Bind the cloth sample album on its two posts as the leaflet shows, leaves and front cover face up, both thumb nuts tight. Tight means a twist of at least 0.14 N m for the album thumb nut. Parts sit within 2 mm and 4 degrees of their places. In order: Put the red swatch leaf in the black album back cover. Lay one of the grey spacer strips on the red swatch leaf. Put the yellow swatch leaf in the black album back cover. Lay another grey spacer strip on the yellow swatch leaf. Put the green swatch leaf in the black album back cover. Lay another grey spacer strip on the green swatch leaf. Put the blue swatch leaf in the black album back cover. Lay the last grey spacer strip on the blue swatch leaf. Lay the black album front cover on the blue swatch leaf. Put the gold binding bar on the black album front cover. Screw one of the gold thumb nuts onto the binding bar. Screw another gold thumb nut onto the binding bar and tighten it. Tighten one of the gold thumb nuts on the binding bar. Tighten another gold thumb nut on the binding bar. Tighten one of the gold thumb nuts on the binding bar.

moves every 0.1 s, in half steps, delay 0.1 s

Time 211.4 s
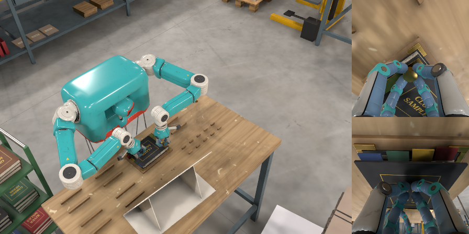C545 R433860545529591529495472596009t500489623i511500623m500511623r488500623e367818479 L463860559500600499577500436015t500514623i515500622m500485623r486500622e514804611

Li489498495m498514493r513498494
Rt500489504 Li489498495m498514493r513498494
Rt500489504 Li489498495m498514493r513498494
L500498502502502500500i488498495m498515493r514498493
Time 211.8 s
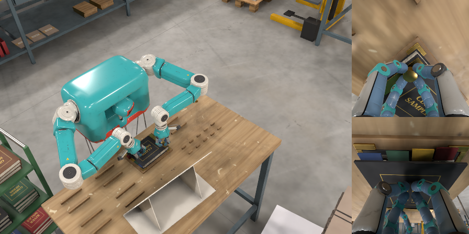C545 R433860545529591529495471596009t500489623i511500623m500511623r488500623e367818479 L463860559500600499576500435015t500514623i515500622m500485623r485500622e514804611

Rt500489504i508500503 L500498502502536500500t500490495i487498493m498516491r516498491
L498498500500578502500i487498493m498516491r516498491
R500506498t500489504 L498498502500604502500i487498493m498516491r516498491
L500498502500612502500i486498493m498516492r516498492
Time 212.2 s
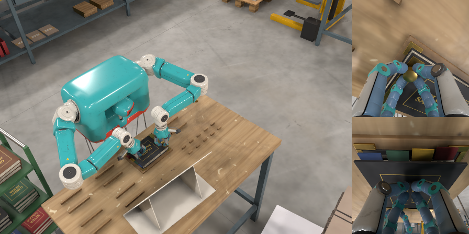C545 R433860545529591529495472596010t500488623i511500623m500511623r488500623e367818479 L463860559500600500546500411015t500514623i515500622m500485622r486500622e514804611

L500498502500616500500i486498493m498516492r516498492
L500496502500616500500i486498493m498516492r516498492
Ri508500503 L500496502500614500500t500489495i486498493m498516492r516498492e498486496
L500498502500614502500i486498493m498516492r516498492
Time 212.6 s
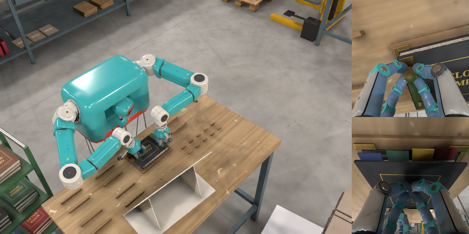C545 R433860545529591529495471596010t500488623i512500623m500511623r488500623e367818479 L463860559500600500464500407015t500514623i515500622m500485623r486500622e514803611

L500498502500616502500i486498493m498516492r516498492
L500496502500616502500i486498492m498516491r516498491
L500496502500616500500i486498492m498516491r516498491
L500498502500614500500i486498492m498516491r516498491
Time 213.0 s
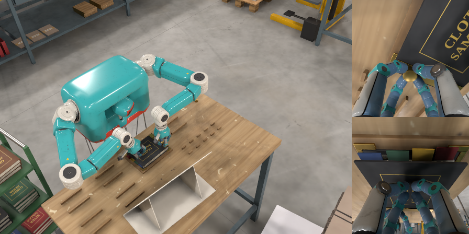C545 R433860545529591529495471596010t500488623i512500623m500511623r488500623e367818479 L463860559499600500406499465015t500514623i515500622m500485623r486500622e514801611

L500496502500614500500i486498492m498516491r515498491
Rt500490504 L500496502500616500500i486498492m498516491r515498491
L500498500500616500500i486498492m498516491r515498491
L500496500500616500500i486498493m498516492r515498492e498486496
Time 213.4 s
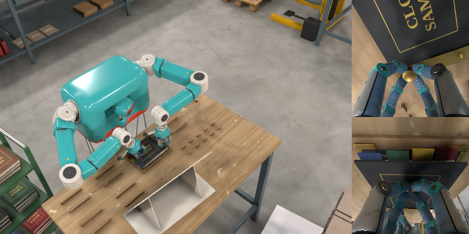C545 R433860545529591529495471596010t500488623i512500623m500511623r488500623e367818479 L463860559500600499412500548015t500514623i515500622m500485623r486500622e514800611

L500496500500616500500i486498493m498516492r515498492
L500496500500616500500i486498493m498516492r516498492
L500496500500614500500i486498493m498517491r516498492
R498506498 L500496500500614502500i486498493m498517491r516498492
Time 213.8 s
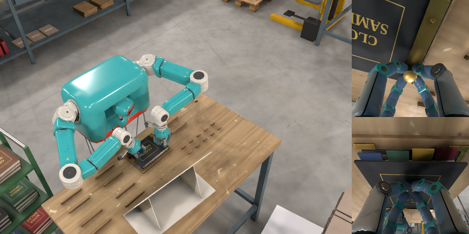C545 R433860545529591529495471596010t500488623i512500623m500511623r488500623e367818479 L463860559500600500478500597015t500514623i515500622m500485623r486500622e514798611

Rt500491504 L500496500500616502500i486498493m498517491r516498492
L500496500500612500500i486498492m498516491r516498491
L500496500500580500500i486498492m498516491r516498491
L498496500500538500500i486498492m498517491r515498491
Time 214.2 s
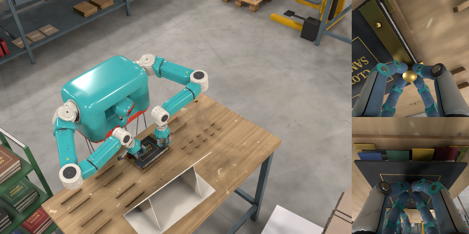C545 R433860545529591529495471596010t500488623i512500623m500511623r488500623e367818479 L463860559500600500555500583015t500514623i515500622m500485623r486500623e514798611

Li486498492m498516491r515498491
Li486498493m498516491r515498492
Li486498493m498516491r515498492
Li486498493m498516492r515498492
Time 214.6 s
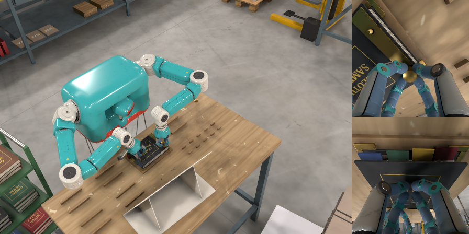C545 R433860545529591529495472596010t500488623i512500623m500511623r488500623e367818479 L463860559500600500562500578015t500514623i515500622m500485623r486500622e514798611

Rt500492504 Lt500491495i488498494m498514493r513498493
Lt500496498i495499498m499506498r506499498
Lt500501500i501500500m500499500r499500500
Lt500502500i502500500m500498500r498500500
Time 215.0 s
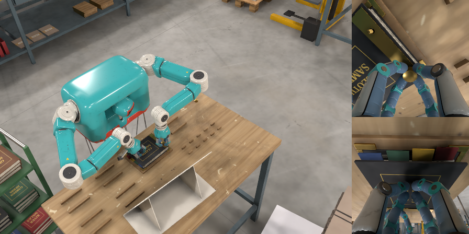C545 R433860545529591529495472596009t500489623i512500623m500511623r488500623e367817479 L463860559500600500562500578016t500514623i515500623m500485623r485500623e514798611

Ri507500503 Lt500503500i503500500m500497500r497500500
L500498500t500503500i504500500m500496500r497500500
Lt500506500i505500500m500495500r495500500
hold
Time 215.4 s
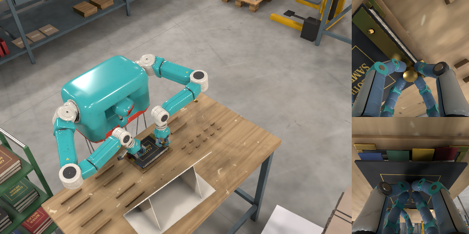C545 R433860545529591529495472596009t500489623i512500623m500511623r488500623e367817479 L463860559500600500562500578023t500518623i519500623m500481623r482500623e514798611

Lr496500500
hold
Lr498500501
L500492502
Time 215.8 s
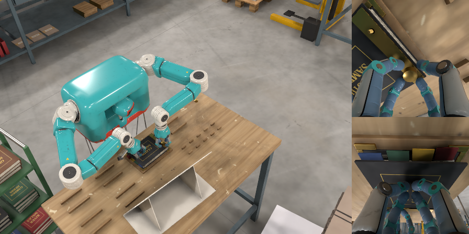C545 R433860545529591529495472596009t500489623i512500623m500511623r488500623e367817479 L463860559500600500562500578031t500522623i522500623m500478623r478500623e514798611

Rt500492503 L500486502500498500500
L498488502500464500500
Ri506500503 L498494500500422500500
L500496500500398500500r501500500
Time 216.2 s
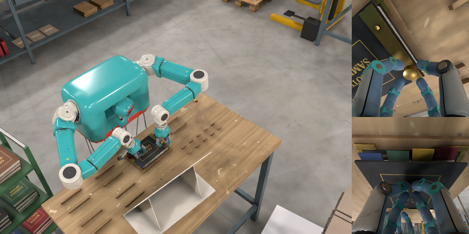C545 R433860545529591529495472596009t500489623i512500623m500511623r488500623e367817479 L463858559500600500547500588031t500522623i522500623m500478623r477500624e514797611

L500496500500390498500
L500496500502388498500
L498498500500386500500
L500498500500386500500
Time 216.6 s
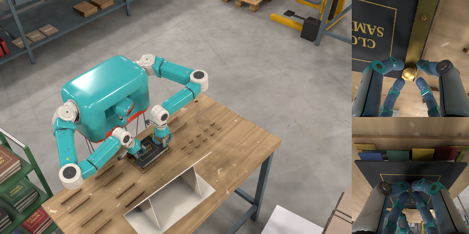C545 R433860545529591529495472596009t500489623i512500623m500511623r488500623e367817479 L463858559500600500468500595031t500522623i522500623m500478623r478500624e514797611

L500496500500388498500
L498496500500388498500e502496502
L498498500500386498500
L500498500500386500500
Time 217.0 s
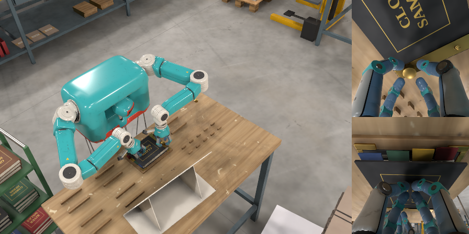C545 R433860545529591529495472596009t500489623i512500623m500511623r488500623e367817479 L463858559500600500408500540031t500522623i522500623m500478623r478500624e514798611

Rt500492502 L500498500500386500500
Ri506500503 L500496500500386498500
L500496500500388498500
L500496500500388498500
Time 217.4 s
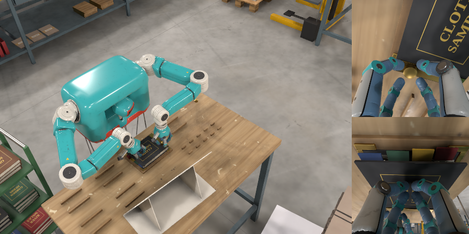C545 R433860545529591529495472596010t500487623i512500623m500511623r488500623e367817479 L463858559500600500409500459031t500522623i522500623m500478623r478500624e514798611

Rt500494503 L500498502500386498500
L498498502500386498500
Rt500495503 L498498500500388500500
L500496500500388500500
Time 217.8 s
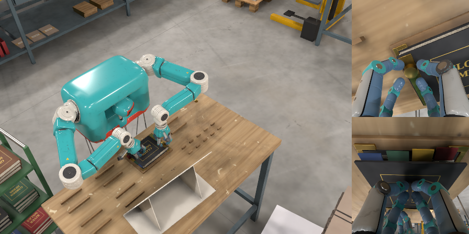C545 R433860545529591529495472596010t500487623i512500623m500511623r488500623e367817479 L463858559500600500480500402031t500522623i522500623m500478623r478500624e514800611

L500496500500386498500
L500496500500386498500
Rt500495503 L498498500500390498500
L500506500500424498500
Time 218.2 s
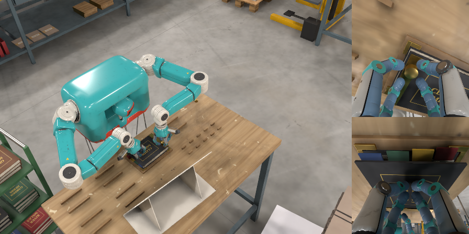C545 R433860545529591529495472596010t500488623i512500623m500511623r488500623e367817479 L463858559500600500550500414031t500522623i522500623m500478623r478500624e514800611

Rt500496502 L500514500500466500500
L500512500500490500500
hold
hold
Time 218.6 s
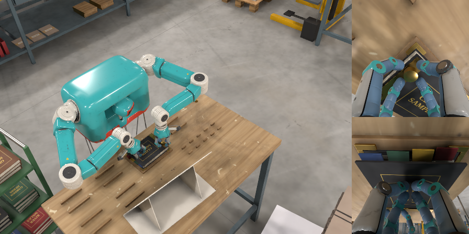C545 R433860545529591528495472596010t500488623i512500624m500511623r488500623e367817479 L463860559500600499571500429030t500522623i522500623m500478623r478500624e514802611

L500496502
Ri506500502 L500488502502494502500
L500486500500458500500
Rt500496502 L500490500500418498500
L498494500500398498500
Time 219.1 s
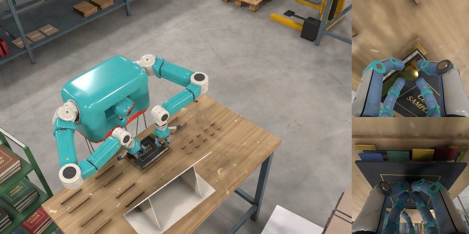C545 R433860545529591529495472596010t500488623i512500623m500511623r488500623e367817479 L463859559500600500579500439031t500522623i522500623m500478623r478500624e514801611

Ri506500502 L498498500500392500500
L500498500500392500500
L500498502500398500500
L500500500500432500500
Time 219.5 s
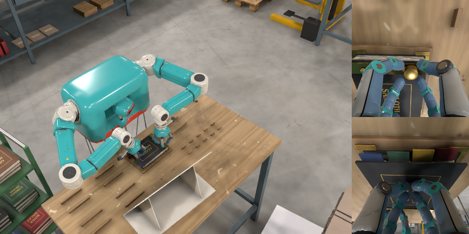C545 R433860545529591529495472596009t500489623i512500623m500511623r488500623e367817479 L463859559500600500599500512031t500522623i522500623m500478623r478500624e514803611

L500502500500472500500t500495500i497500501m500504500r505500500
Li496500501m500505500r506500500
Lt500494499i496500500r506500499
L500498502500500500500t500495500i494500500m500505500r505500500
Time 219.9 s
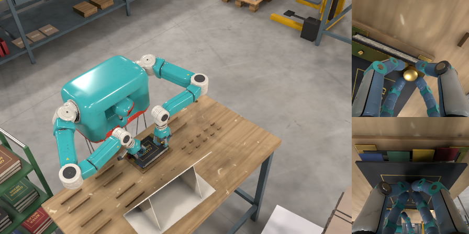C545 R433860545529591529495472596009t500489623i512500623m500511623r488500623e367817479 L463859559499600500591501541025t500519623i520500624m500480623r481500624e514804611

Lt500498499i496500498m500503499r505500498
Lt500494497i489500495m500510495r512500494
Lt500493496i490500494m500511494r513500493
Li490500495m500512494r513500493
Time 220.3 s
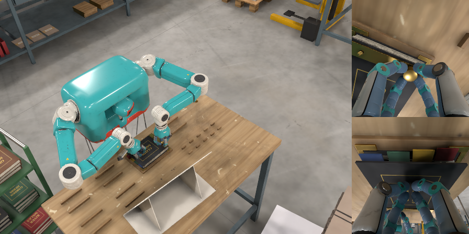C545 R433860545529591529495472596009t500489623i512500623m500511623r488500623e367817479 L463859559499600500591501541018t500515622i515500622m500483623r484500623e514804611

L498498500t500493496i489500494m500513493r514500492
Ri505500503 Lr515500492
Lt500492496i488500494m500513493
Lt500491496i487500494m500514493r516500492
Lt500491495i487500493m500515492r517500491
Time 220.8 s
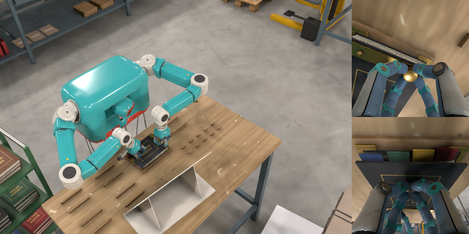C545 R433860545529591529495472596009t500489623i512500623m500511623r488500623e367817479 L463860559499600500591501541017t500514622i515500622m500484622r484500623e514804611

hold
hold
L500496500500546500500
L500496500500592500500
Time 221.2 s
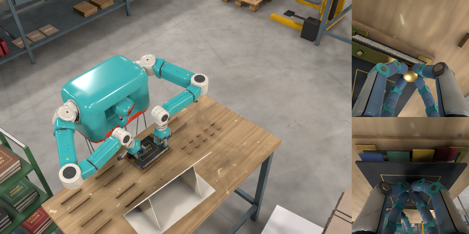C545 R433860545529591529495472596009t500489623i512500623m500511623r488500623e367817479 L463860559499600500591501541016t500514622i514500622m500484622r484500623e514804611

L500496500500612500500
L500496500500616502500e498486496
L500496500500618502500
L500496500500618500500
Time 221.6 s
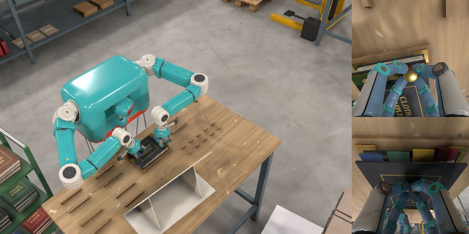C545 R433860545529591529495472596009t500489623i512500623m500511623r488500623e367817479 L463860559500600500595501468016t500514622i514500622m500484622r484500623e514802611

L498496500498618500500r518500490
L498496500500620502500
L498496500500620502500t500491495
L498496500500618502500
